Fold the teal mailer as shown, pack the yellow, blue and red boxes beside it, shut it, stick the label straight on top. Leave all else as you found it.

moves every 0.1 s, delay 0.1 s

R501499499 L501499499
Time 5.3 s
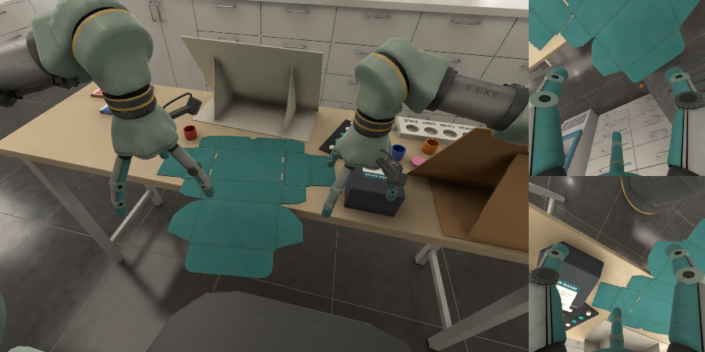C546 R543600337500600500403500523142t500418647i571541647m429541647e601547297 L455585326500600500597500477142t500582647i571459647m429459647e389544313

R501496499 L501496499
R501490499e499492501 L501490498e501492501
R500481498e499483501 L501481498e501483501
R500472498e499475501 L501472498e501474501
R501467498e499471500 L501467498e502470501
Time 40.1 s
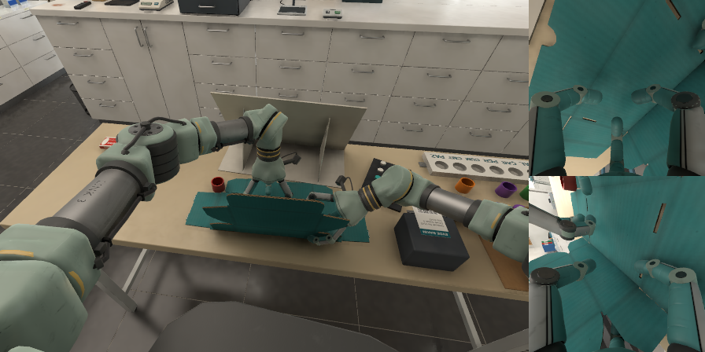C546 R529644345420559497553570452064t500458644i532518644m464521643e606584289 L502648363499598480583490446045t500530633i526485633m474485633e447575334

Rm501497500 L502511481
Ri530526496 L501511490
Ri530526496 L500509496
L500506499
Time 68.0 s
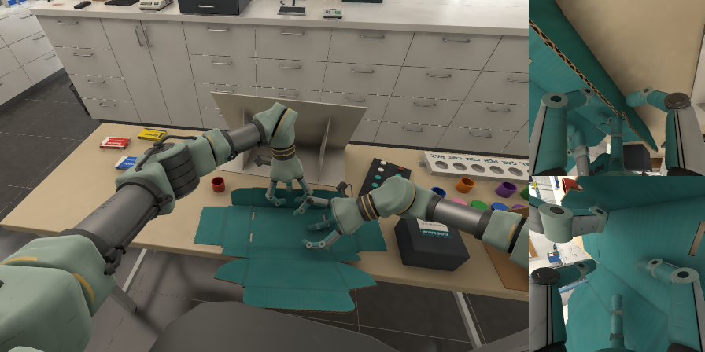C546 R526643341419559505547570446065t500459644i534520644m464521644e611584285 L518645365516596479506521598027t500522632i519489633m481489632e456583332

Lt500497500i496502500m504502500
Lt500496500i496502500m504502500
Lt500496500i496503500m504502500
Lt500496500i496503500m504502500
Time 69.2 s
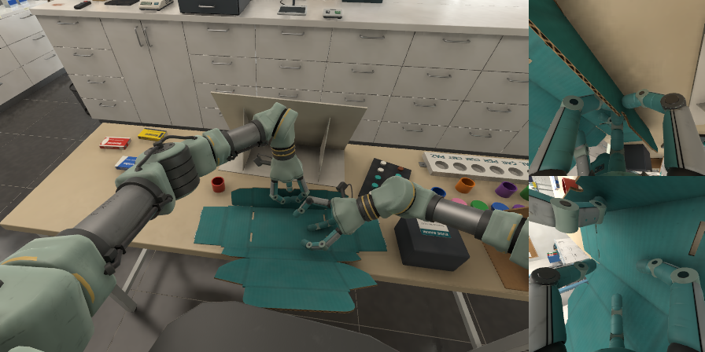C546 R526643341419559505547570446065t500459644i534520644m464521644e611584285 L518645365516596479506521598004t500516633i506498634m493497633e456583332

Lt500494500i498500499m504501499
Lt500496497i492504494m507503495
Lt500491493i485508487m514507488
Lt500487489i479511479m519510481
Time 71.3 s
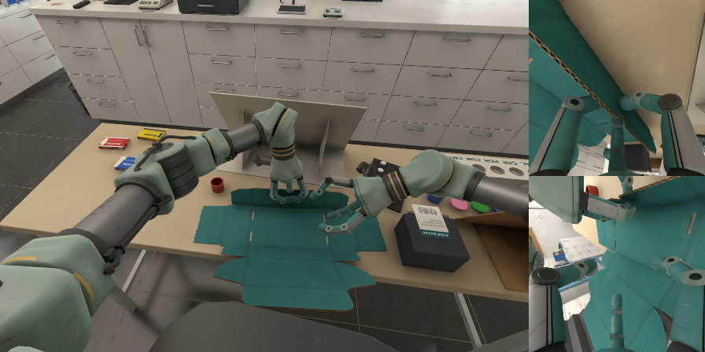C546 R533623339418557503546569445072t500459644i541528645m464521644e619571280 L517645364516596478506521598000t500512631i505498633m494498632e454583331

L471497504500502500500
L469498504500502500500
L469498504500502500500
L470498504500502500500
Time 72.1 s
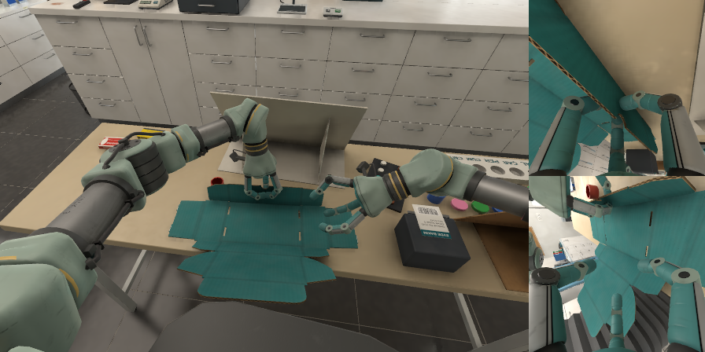C546 R533624339418557503546569445067t500459644i536521643m464521644e619571280 L497644368515596477510521597000t500512631i505498633m494498632e438581331

L469499504500502500500
L470499503500502500500
L470500503500502500500
L472501503500502500500
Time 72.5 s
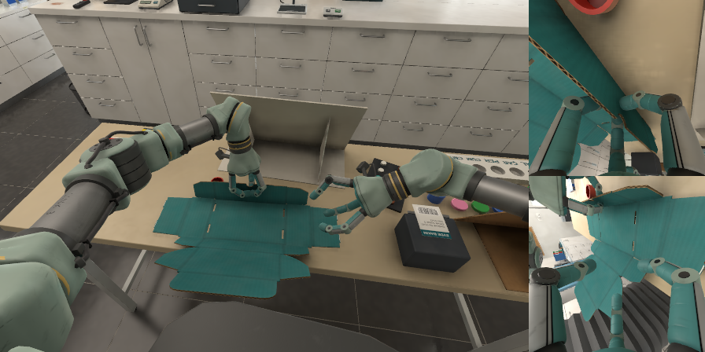C546 R533624339418557503546569445067t500459644i536521643m464521644e619571280 L487644370515596477512521597000t500512631i505498633m494498632e431580330

L481501502
hold
L498500499
hold
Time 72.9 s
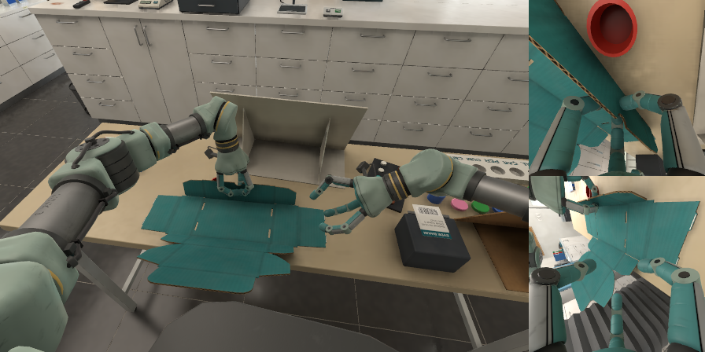C546 R533624339418557503546569445067t500459644i536521643m464521644e619571280 L481645371515596477514521597000t500512631i505498633m494498632e428580329

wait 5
R500499498
hold
hold
hold
R494507504507496498500t500502497i496497495m503498495 Lt500490493i484509486m515508487
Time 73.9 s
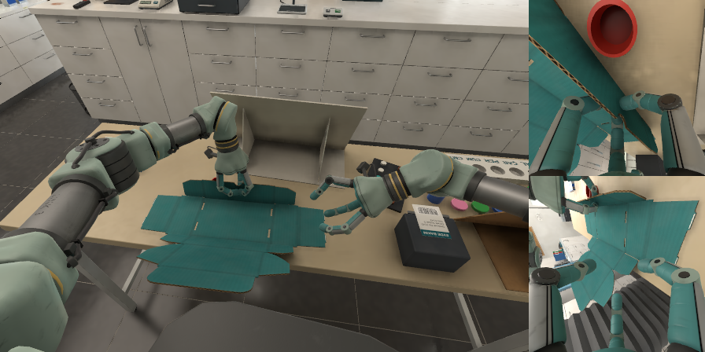C546 R533624339418557503546569445067t500459644i536521643m464521644e619571280 L481645371514596477514521597000t500512631i505498633m494498632e428580329

R489516509513492496500t500507493i490494489m510495489 Lt500497498i494503496m506503496
R484522513517488494500t500510490i493496492m507496492 Lt500501500i501500500m499500500
R484523514518488494500t500510496i495497499m505497499 Lt500502500i502499500m498499500
R484523514518488493500t500497502i500500498m500499498 Lt500503500i503498500m497498500
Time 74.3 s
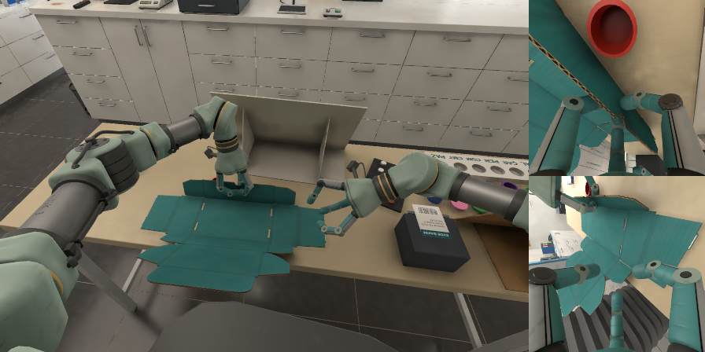C546 R529631343421561504556574464047t500469635i527516635m473516635e614574284 L481645371514596477514521597003t500514632i506497633m493497633e428580329

R484523513519488493500t500497499i499499497m501499497 Lt500504500i503498500m497498500
R484522513519488493500t500499496 Lt500513502i513492500m488492500
R486523512518488494500t500504495i498499498m502499498 Lt500517503i519488499m482489500
R490526507512492496500t500509495i491495495m509495495 Lt500518509i524486508m477486509
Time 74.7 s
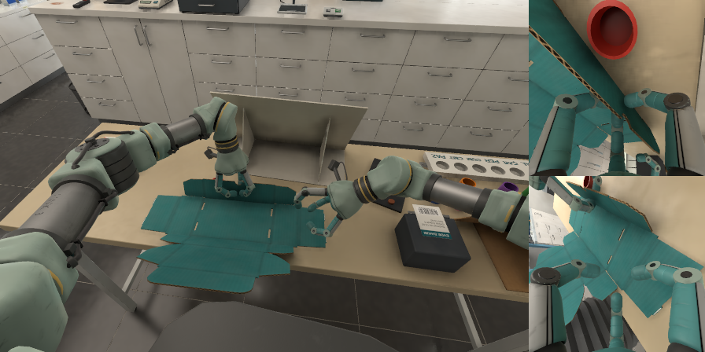C546 R524640348425566507566575490045t500468633i526515632m474515632e607579289 L481645371514596477514521597028t500527634i517490633m482490633e428580329

R495527503t500502499i501500500m500501500 Lt500516512i518489510m483490510
R499524500t500501500i498499500m502499500 Lt500508507m489493508
R501519499t500497501i505503502m495503502 Lt500503502
R501514498 Lt500501500
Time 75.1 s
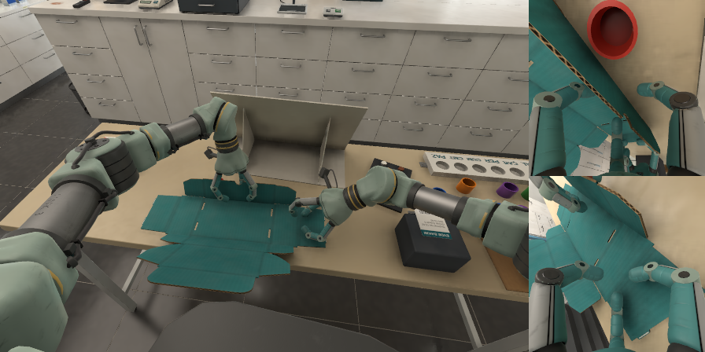C546 R523649349426567508567574496039t500471632i523514631m477514631e603584289 L481645371514596477514521597065t500540644i535479643m465480643e428580329

R500511498i503502501 L500496499t500501500i501500501
R499510497m497504502 L498487501t500500499
Ri502502502m497506503 L496477505t500500499
Ri502504502m496507503 L495470507
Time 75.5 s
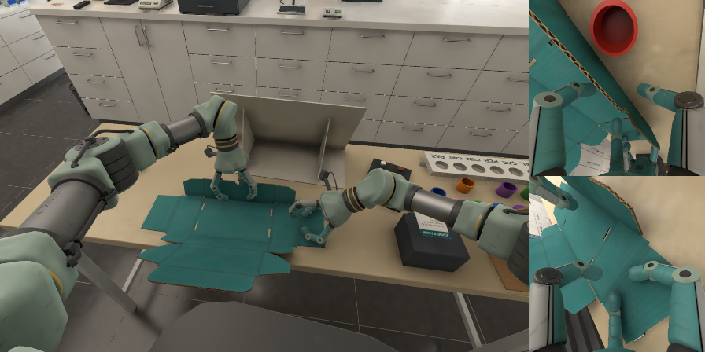C546 R523650350427567508567574496040t500470632i525512631m476509630e602585290 L480642372514596477514521597066t500541643i536479644m464479643e428578331

Rm496508504 L492468506500500499500e497485503
Ri503505502m495509504 L475473497499498493500
R498508497i503506503m495510505 L456479487498495486500
Ri503507503 L445485473498493481500
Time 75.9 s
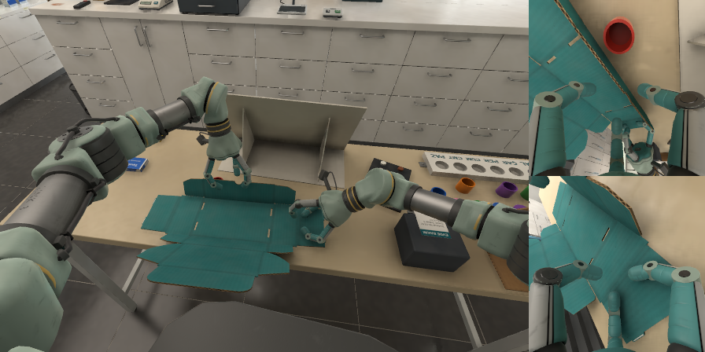C546 R523650350427568508568574496040t500470632i524512631m475509631e601585290 L473632372522595477513521597067t500541643i536479644m464479643e417575328

Ri504508503m495511504 L446486463498492479500
Rm495512504 L452488454498493479500
Ri505508503m495512504 L458489449497493479500
Rm495513504 L464490445497493480500
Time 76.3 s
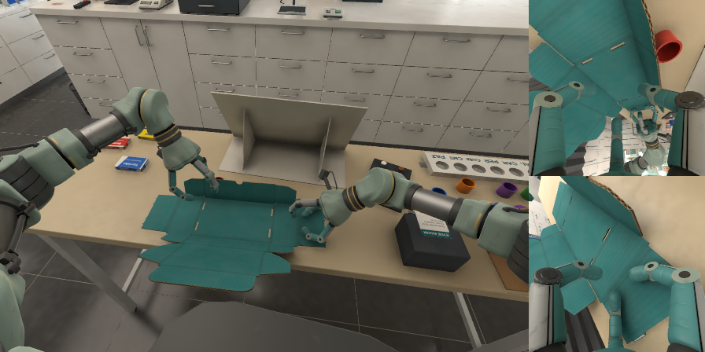C546 R524650351427568508568573496042t500470632i524514632m475512632e603585291 L456627357547585478509520598067t500541643i536479644m464479643e390579311

Rm495514503 L467491444497493480500
Ri506507502 L468491443498493481500
Rm495514503 L468491442498493480500
Ri506506502m495514503 L467490443497493480500
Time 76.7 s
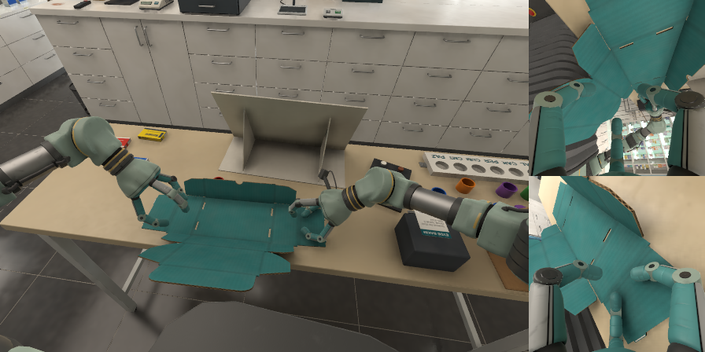C546 R523649351427568507568573496043t500470632i525515633m474513633e602585291 L445624337568571482505520598067t500541643i536479644m464479643e370576287

Ri506506502 L467490448497493481500
Rm495514503 L477492466498495487500
Ri505505502
hold
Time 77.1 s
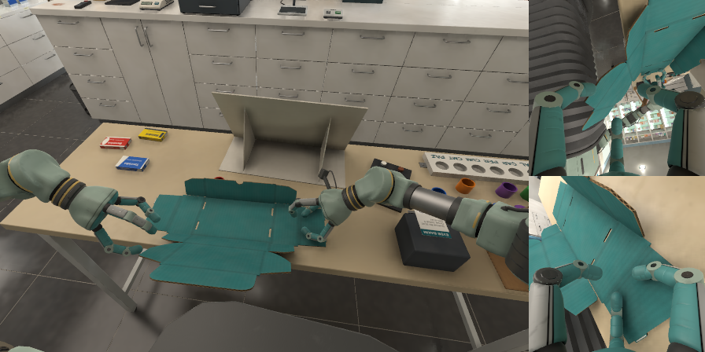C546 R523649351427568507568573496044t500470632i527516633m475514633e602585292 L436621324580558485503521598067t500541643i536479644m464479643e362560274

L501500500
Ri504504502
Rm495514503 L502500499
L510505498
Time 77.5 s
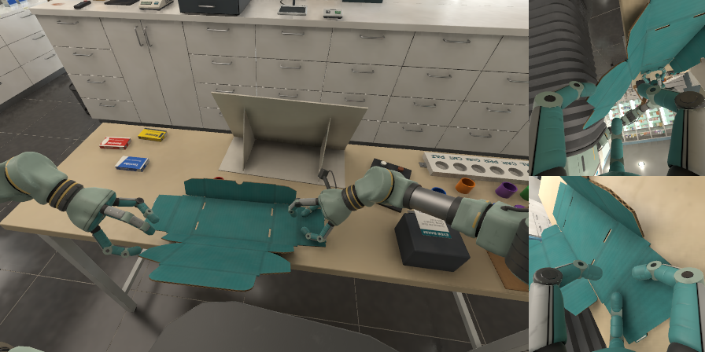C546 R523649351427568507568573495045t500470632i527516633m475514633e602585291 L436621323580557485503522598067t500541643i536479644m464479643e362560274

Ri503504501 L518511498500501500500
L524515497
Ri502503501 L527516497501502500500
Rm494515502 L528517497
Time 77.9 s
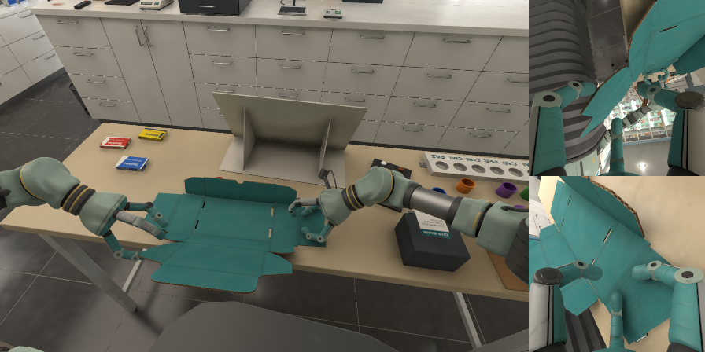C546 R523649351427568507568573495045t500470632i527516633m475514633e602585291 L443626323580557484504522597067t500541643i536479644m464479643e363567276

L525515499500501500500
Ri502503501 L518503508494497501500
L510490517487494502500
Rm495515503 L505482526483491503500
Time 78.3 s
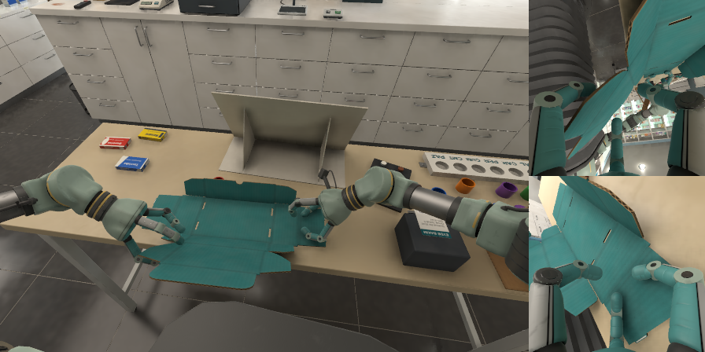C546 R523649351427568508568573495045t500470632i527516633m474514633e602585291 L450628325580557482502528596067t500541643i536479644m464479643e366574279

Ri501503501 L503482529481490503500
L503485531482489505500
L503489531483489506500
L504492532486488509500
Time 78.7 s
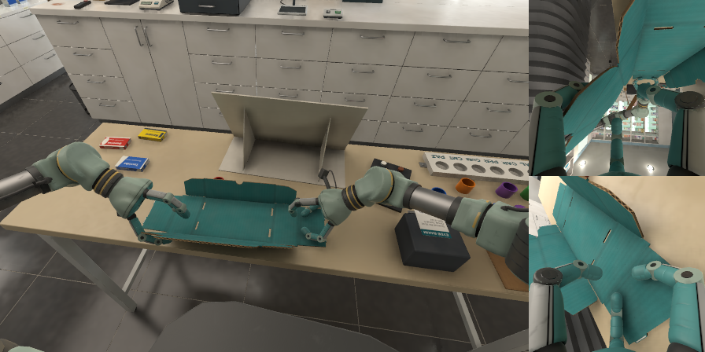C546 R523649351427568508568573495045t500470632i527516633m474514633e602584291 L451623336580557479488549587067t500541643i536479644m464479643e371579287

Ri501502500 L503495532487488510500
L503497532488487511500
L502500532488487511500i499501499
L501503530488486511500
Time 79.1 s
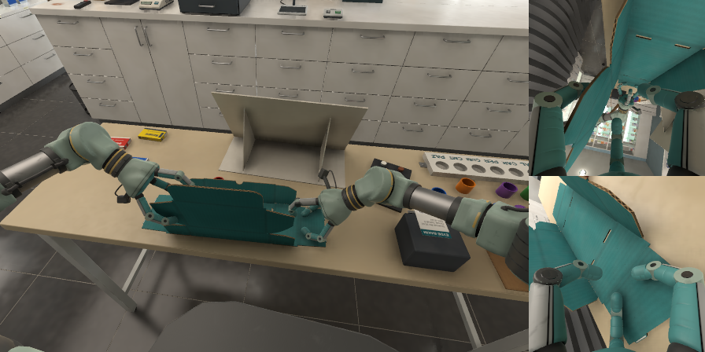C546 R523649351427568507568573495045t500470632i526515632m474514633e602584291 L451623347575563482468559574067t500541643i536479644m464479643e376581295

Ri501502501 L500505527489486511500
Rm496516503 L499506521489486511500
L499506516489486511500i498501500
L498507512488485511500i498502500
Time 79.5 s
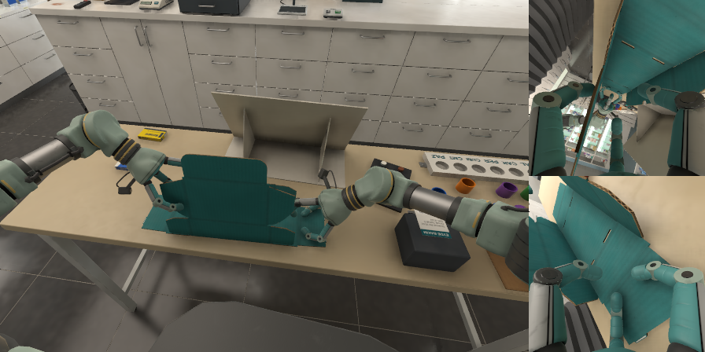C546 R523649351427568507568573495045t500470632i526515632m474514633e602584291 L450625356569570484449563558067t500541643i536478643m464479643e381581300

L497507511489485511500
Ri500502501 L497507510489485510500
L497506509490485510500
L497507509490484510500
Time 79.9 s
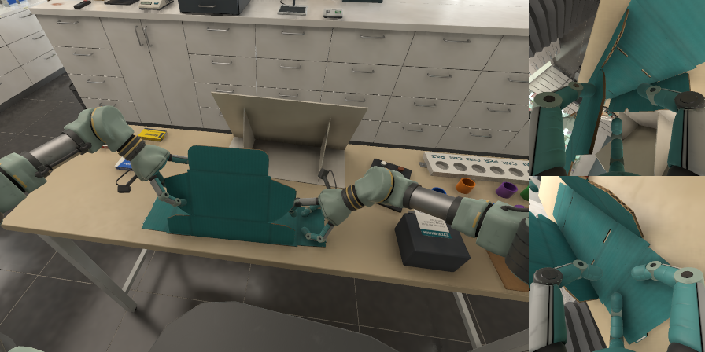C546 R523649351427568507568573495045t500470632i526515633m474514633e602584291 L449628360563577487432563537067t500541643i536479643m464479643e383580303

L497507508490484510500
L497507508490484510500i499503500
Ri500502501m497516503 L496507507491483510500
L496507506491483510500
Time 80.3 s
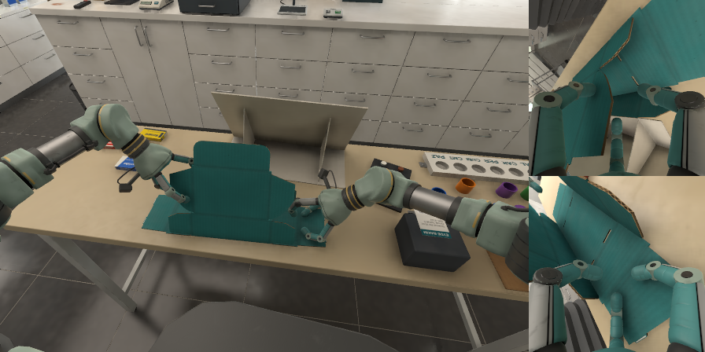C546 R523649351427568507568573495045t500470632i526515633m474515633e602584291 L447631363556582488419557515067t500541643i536480643m464479643e385580305

L497506506492483509500
L497506505492483509500
L497507504492482509500
L496507503492482510500
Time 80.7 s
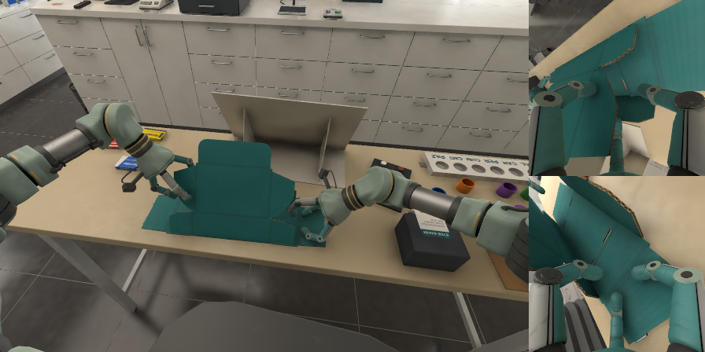C546 R523649351427568507568573495045t500470632i526515633m474515633e602584291 L445634365548587491413548491067t500541643i537480643m464479643e386580307

L497507503493482510500
L497507504494482510500i497501500
Rm498516502 L498507504495482510500
L498507505496483510500i497500500
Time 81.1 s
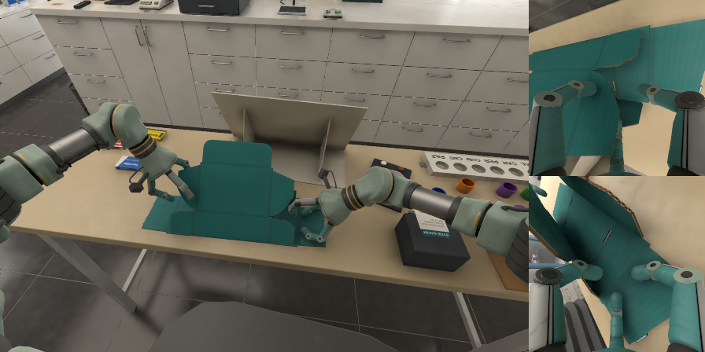C546 R523649351427568507568573495045t500470632i526515633m474515633e602584291 L443636366539592493412535467067t500541643i537480644m464479643e387580308

Ri499501501 L499507505497484511500
L499505504498489508500i496500500
hold
Ri499501500 Li493499500
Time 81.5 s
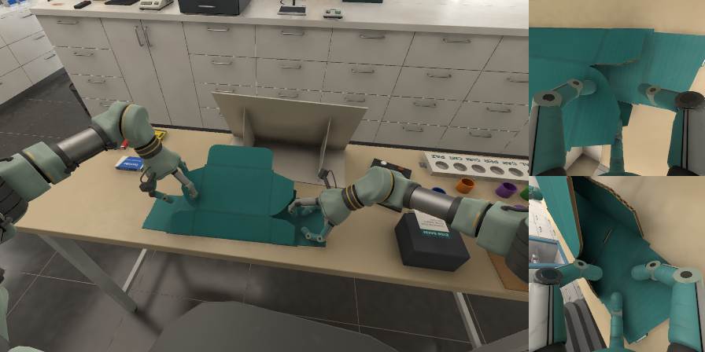C546 R523649351427568507568573495045t500470632i526515633m474514633e602584291 L443638367532595495415526453068t500541643i539481644m464479643e389580310

L501501501500499501500
Rm498517501 Li492498499
Li491498499
hold
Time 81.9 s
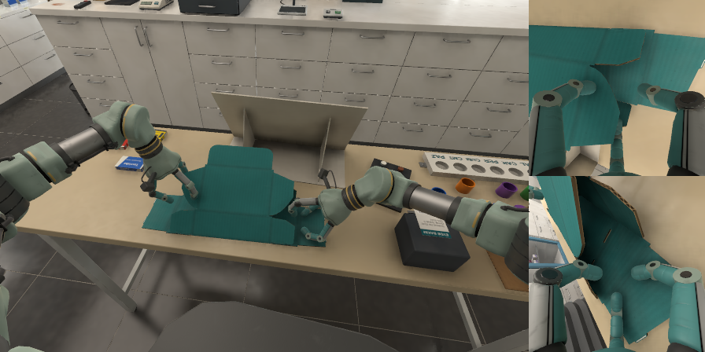C546 R523649351427568507568573495044t500470632i526515633m474515633e602584291 L443638368531595495416525452067t500541643i537480643m464479643e389580310

Ri499502500
Li493499500
hold
Rm498517502
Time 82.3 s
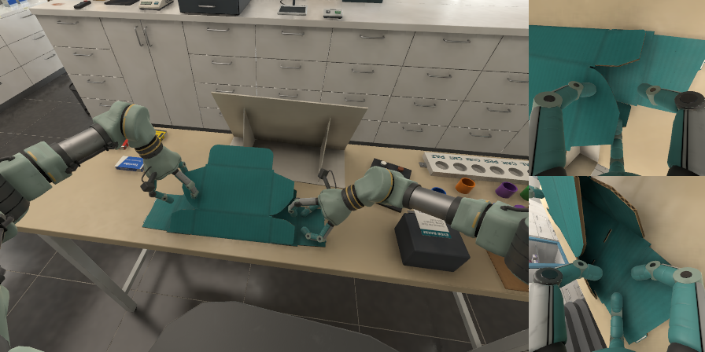C546 R523649351427568507568573495044t500470632i526515633m474515633e602584291 L443638368531595495416525452067t500541643i536479644m464479643e389580310

hold
hold
Ri499502499
Li494500499
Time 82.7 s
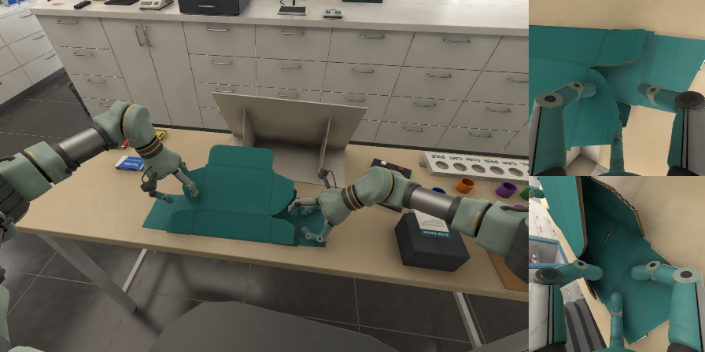C546 R523649351427568507568573495044t500470632i526515633m474515633e602584291 L443638368531595495416525452066t500541643i535479644m464479643e389580310

hold
hold
hold
Ri499502501 L500500500
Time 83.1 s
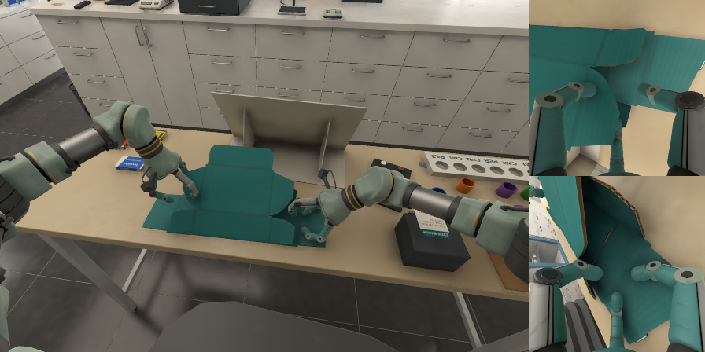C546 R523649351427568507568573495044t500470632i526515632m474515633e602584291 L443638368531595495416525452066t500541643i535479643m464479643e389580310

hold
hold
hold
Ri499502501m498517503 Li496501499
hold
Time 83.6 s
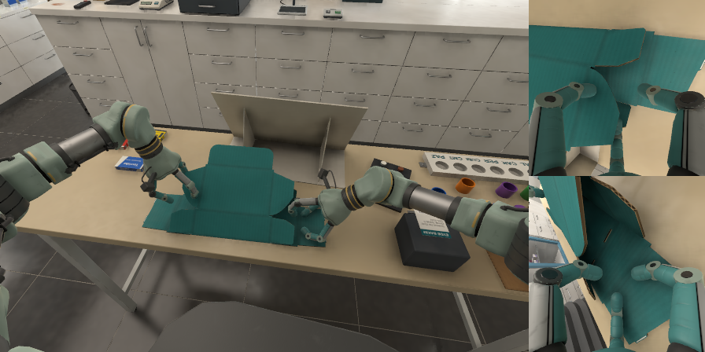C546 R523649351427568507568573495044t500470632i526515632m474515633e602584291 L443638367531595495416525452066t500541643i535479643m464479643e389580310

hold
Li496501500
hold
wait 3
Rm498517502 Li497502500
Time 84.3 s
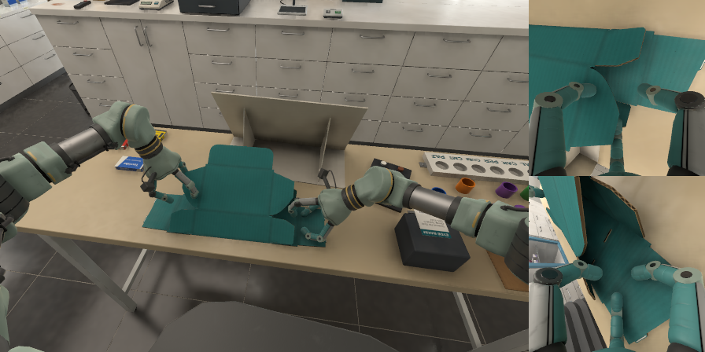C546 R523649351427568507568573495044t500470632i526515633m474515633e602584291 L443638368531595495416525452066t500541643i535479643m464479643e389580310

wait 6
Li497502500
hold
hold
Rm498517501
hold
Ri499501500
hold
L501500499501502500500
Rm498517502 L502498498502507496500i498502499
L502495496503513492500
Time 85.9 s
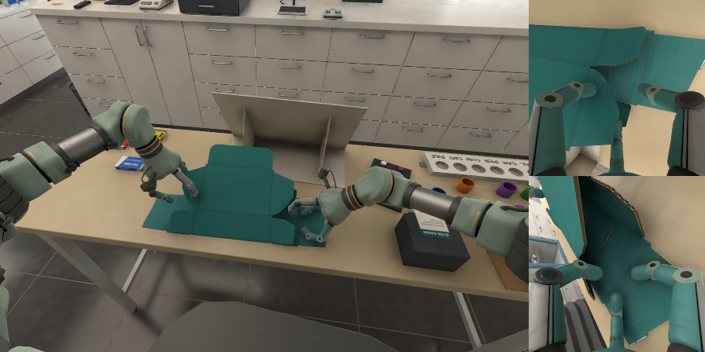C546 R523649351427568507568573495044t500470632i526515633m474515633e602584291 L443638367532595495415527455066t500541643i535480643m464479643e389580309

L503493494504517490500i499502500
Ri499502500 L503491494505518489500
L505491495506519490500i499500500
L505491496507519490500i500499500
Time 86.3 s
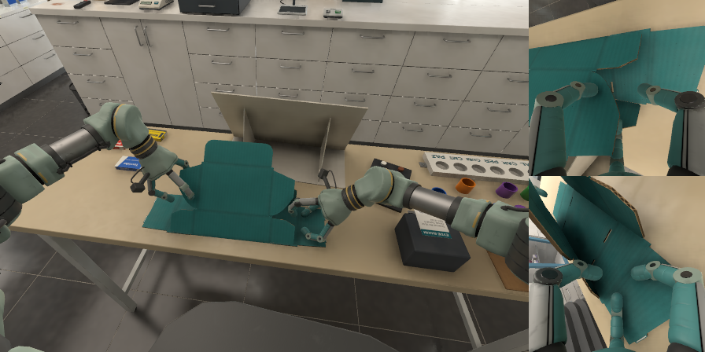C546 R523649351427568507568573495044t500470632i526515632m474515633e602584291 L444635365543590492412540475065t500541643i534481643m464479643e387580307

L506491496508519491500
L505491495508518491500
L505491494508518491500
L505492494508517490500i500499500
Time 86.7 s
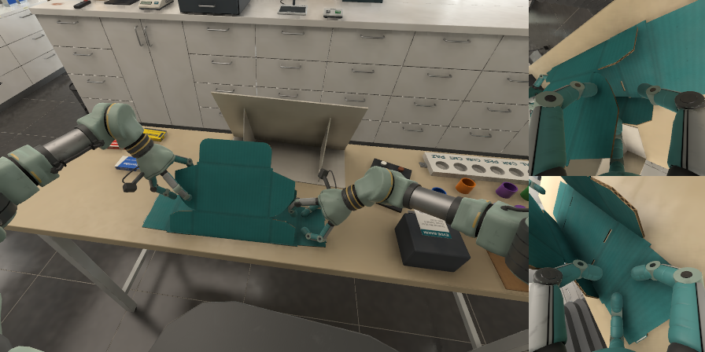C546 R523649351427568507568573495044t500470632i526515632m474515633e602584291 L446632364551586490414551500066t500541643i535481643m464479643e386579306

L506492493509517490500i500498501
L506492492510517490500
Rm498517503 L506491491510517491500
L505491491510517490500
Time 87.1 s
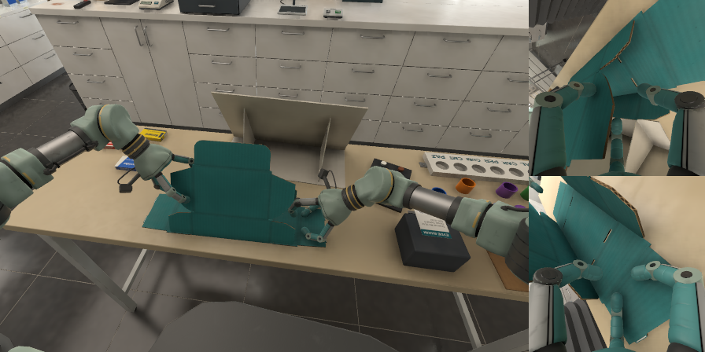C546 R523649351427568507568573495044t500470632i526515632m474515633e602584291 L448630361559580488423559524067t500541643i536479644m464479643e384580304

L505491490510516490500
L505491490511516490500
L505491489512516490500
L505491488512516490500
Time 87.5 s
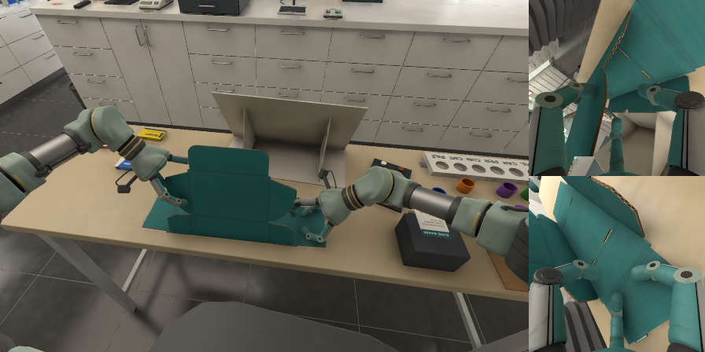C546 R523649351427568507568573495044t500470632i526515632m474515633e602584291 L449627358565574486438563547067t500541643i536478644m464479643e382580302

L505492487512515489500i500501499
Ri499502501m499517502 L504491485512515489500
L503492479512515489500
L502492474512514489500
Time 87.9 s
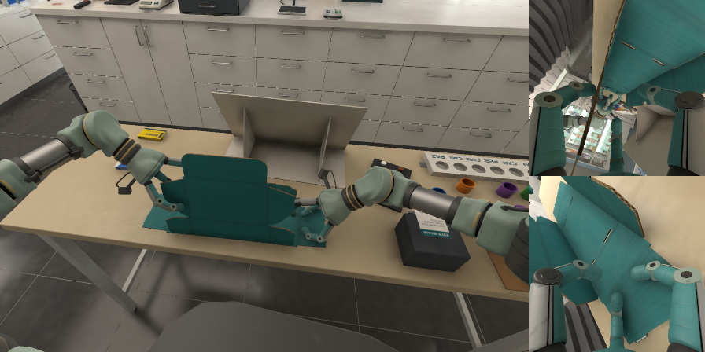C546 R523649351427568507568573495044t500470632i526515633m474515633e602584291 L451624352572567484458561567067t500541643i536479643m464479643e379580298

L501494470512514489500
L500496469511513489500
L500498478508509493500
Ri499502500
